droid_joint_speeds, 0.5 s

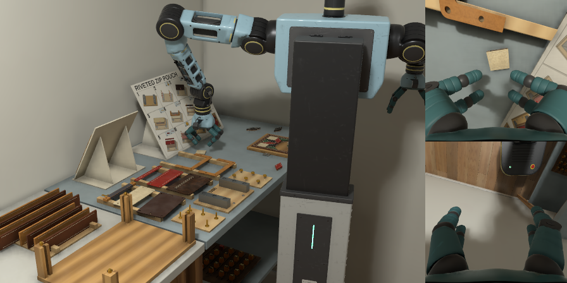R joints 29 85 -41 142 78 -86 -35, 304 -274 195, 0 0 -100, 0 100 0, 112, tips 19 -66 131, 19 66 131, -19 66 131, -19 -66 131. L joints 39 107 -100 122 -122 29 119, 202 452 27, 9 -1 -100, 6 100 0, 39, tips 19 27 112, 19 -27 112, -19 -27 112, -19 27 112. Torso joints 841. Base. Camera -1571 -73 739, 90 25 -35, 27 -96 0

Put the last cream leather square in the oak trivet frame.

[0.00, 0.00, 0.00, 0.00, 0.00, 0.00, 0.00, 0.00, 0.000, 0.000, 0.000, 0.000, 0.000, 0.000, 0.000, 0.000, 0.000, 0.000, 0.000, 0.000, 0.00, -0.01, -0.02, -0.04, 0.02, -0.04, 0.04, 0.65, 0.000, 0.000, 0.000, 0.000, 0.000, 0.000, 0.000, 0.000, 0.000, 0.000, 0.000, 0.000, 0.000, 0.000, 0.000, 0.000]
